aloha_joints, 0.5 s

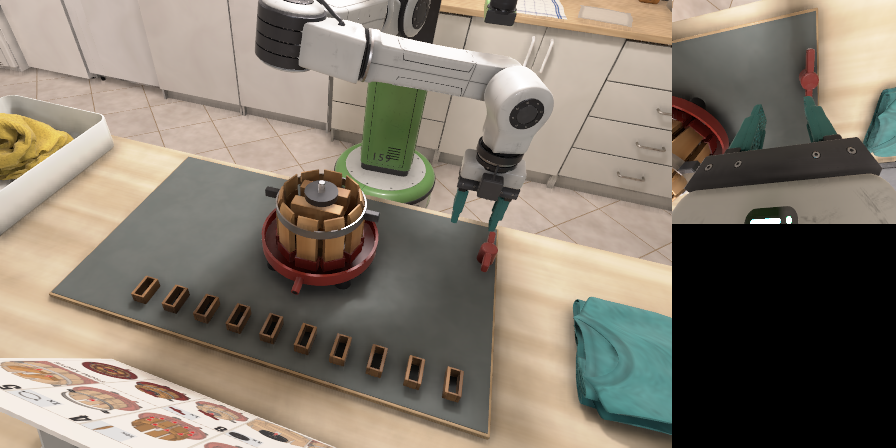R joints 24 97 -95 130 93 -82 108, 693 224 118, 0 0 -100, 4 100 0, 54. Torso joints 383. Base. Camera 1292 97 614, -71 -15 -69, -24 97 5
[0.421, 1.699, -1.653, 2.271, 1.619, -1.427, 1.884, 0.58, 0.383, 0.000, 0.000, 0.000]

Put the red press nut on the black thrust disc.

[0.283, 1.641, -1.740, 2.200, 1.526, -1.391, 2.004, 0.58, 0.382, 0.000, 0.000, 0.000]
